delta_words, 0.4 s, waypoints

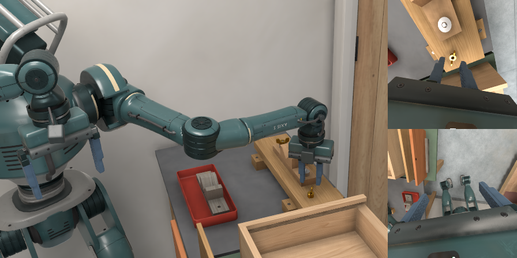R -279 455 709, 0 100 0, -82 0 -57, 110. L 240 760 1067, 0 100 1, 90 1 -43, 33. Base. Camera 882, -5 47 88, 99 11 0

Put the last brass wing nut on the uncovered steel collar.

R right 0 L down 43 near 4 tipaway 0 B500500500
